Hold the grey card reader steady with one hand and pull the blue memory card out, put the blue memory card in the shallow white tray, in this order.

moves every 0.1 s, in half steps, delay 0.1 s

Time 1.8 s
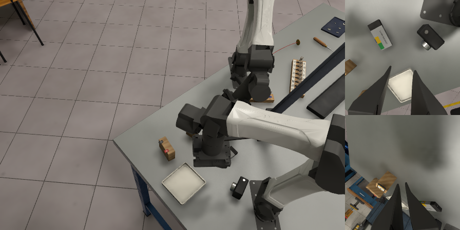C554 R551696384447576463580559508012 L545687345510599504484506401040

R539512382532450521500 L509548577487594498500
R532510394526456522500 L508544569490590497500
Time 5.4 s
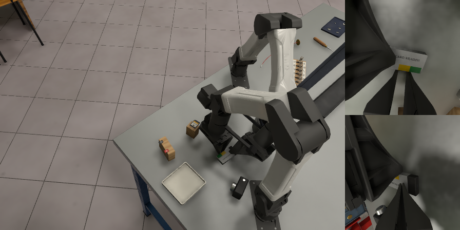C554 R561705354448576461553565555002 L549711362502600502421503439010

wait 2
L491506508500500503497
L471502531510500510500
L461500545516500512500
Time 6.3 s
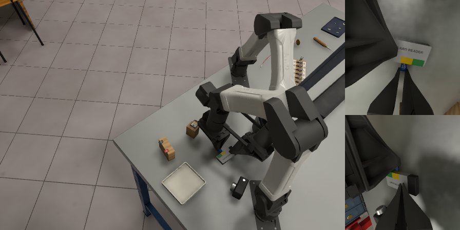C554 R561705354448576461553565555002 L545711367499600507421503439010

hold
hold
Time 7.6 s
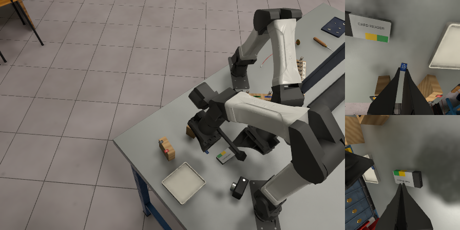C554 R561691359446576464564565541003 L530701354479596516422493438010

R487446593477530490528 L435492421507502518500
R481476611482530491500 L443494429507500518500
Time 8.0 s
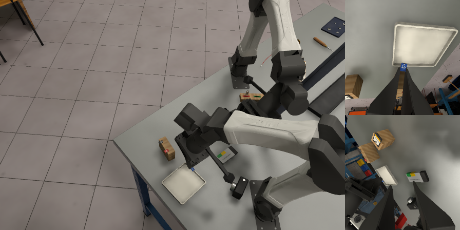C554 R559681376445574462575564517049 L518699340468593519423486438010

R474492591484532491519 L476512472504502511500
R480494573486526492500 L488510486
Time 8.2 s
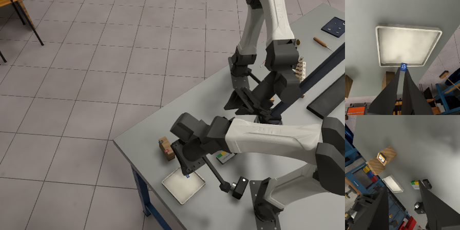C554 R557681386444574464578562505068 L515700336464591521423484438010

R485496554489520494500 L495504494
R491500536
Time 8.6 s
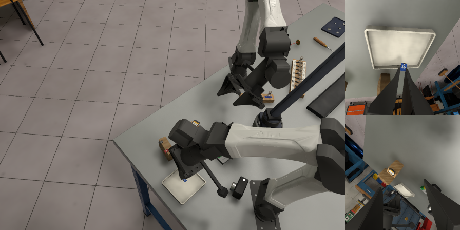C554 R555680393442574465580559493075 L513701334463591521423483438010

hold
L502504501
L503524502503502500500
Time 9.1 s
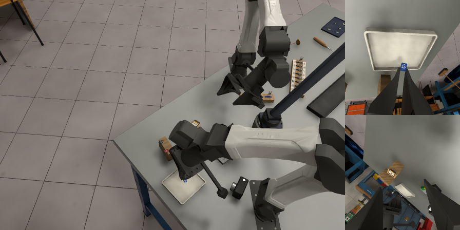C554 R555680393442574465580559493075 L514704335463591522423484438010

L502540497497498498500
L502530497
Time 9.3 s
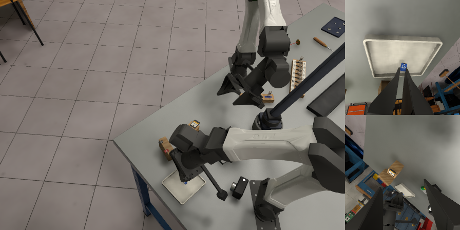C554 R555680393442574465580559493075 L514708335464591521423483438010

L502524497498498499508
L504518498
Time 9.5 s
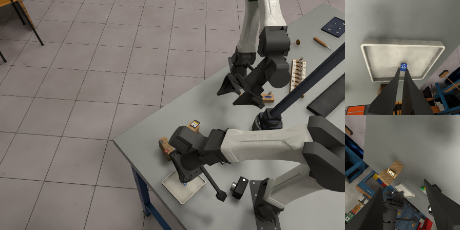C554 R555680393442574465580559493075 L514709335464591521423483438017

hold
hold
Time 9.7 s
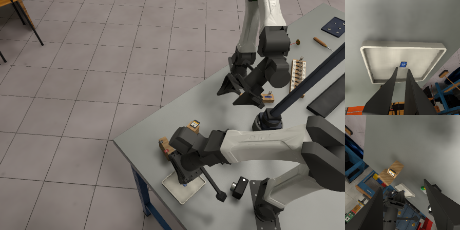C554 R555680393442574465580559493075 L514710335463591521423483438018

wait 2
L502488497
L501462498499498502500
L503426500500500510500
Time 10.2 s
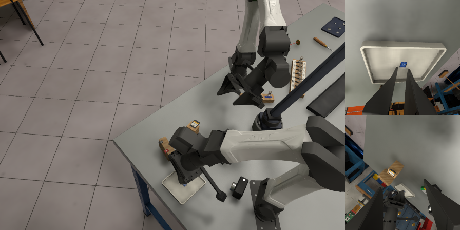C554 R555680393442574465580559493075 L515709334465591520423484438018

L503396500506500519514
L515384496508498523500
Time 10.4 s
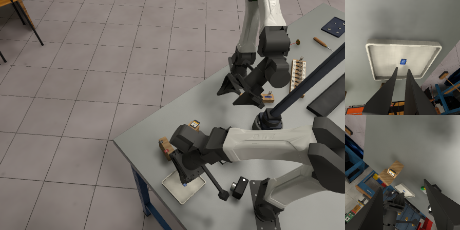C554 R555680393442574465580559493075 L516702334462590520424482438018

L534392488508498523526
L556406479507500520500
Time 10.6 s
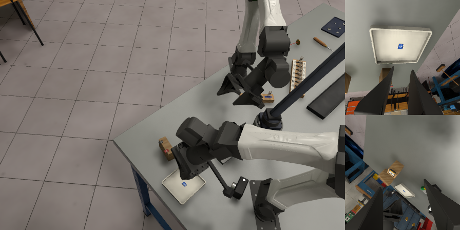C554 R555680393442574465580559493075 L517691334455586523425478437043

L569418472507500520514
L566430472507498520500
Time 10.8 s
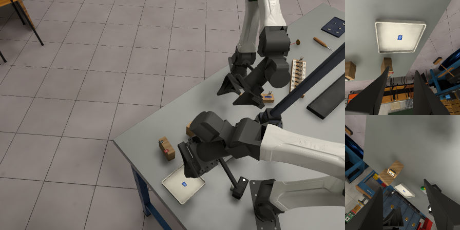C554 R555680393442574465580559493075 L523683331450583526426475437057

L559444475506498519515
L546458479505498516500
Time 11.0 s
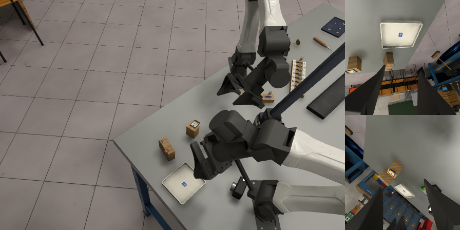C554 R555680393442574465580559493075 L529677329444578528428471436071

L535468484503498512500
L520478490502496507500
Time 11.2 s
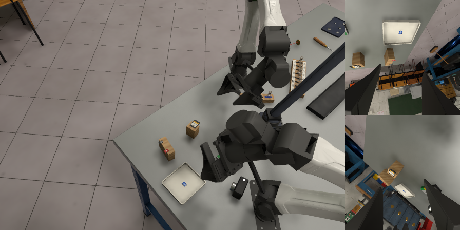C554 R555680393442574465580559493075 L533674327441575529430469436075

hold
hold
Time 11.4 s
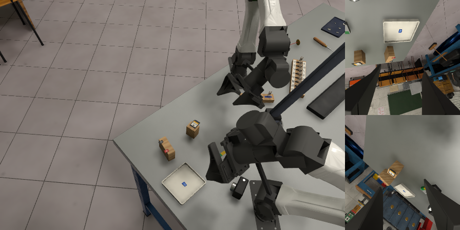C554 R555680393442574465580559493075 L535673327439574529430469436075

hold
hold
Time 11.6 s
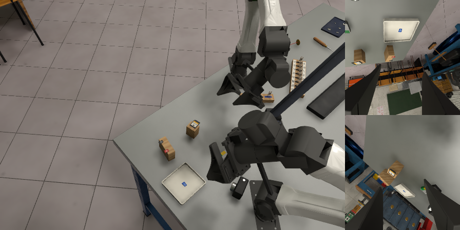C554 R555680393442574465580559493075 L535673327439574529430469435075

hold
hold
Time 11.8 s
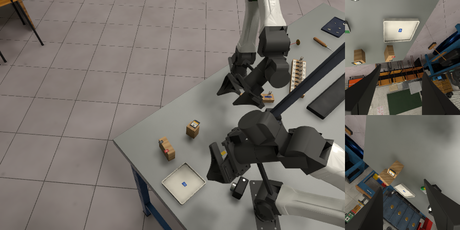C554 R555680393442574465580559493075 L535673327439574529430469435075

hold
hold
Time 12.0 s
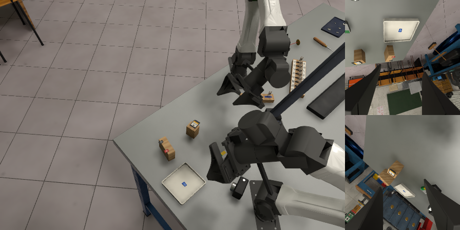C554 R555680393442574465580559493075 L535673327439574529430469435075

hold
hold
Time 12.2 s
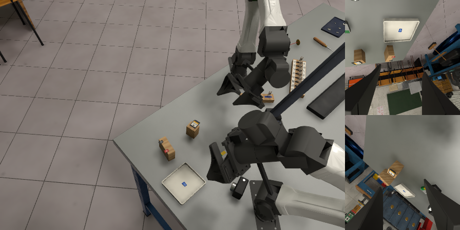C554 R555680393442574465580559493075 L535673327439574529430469435075

done
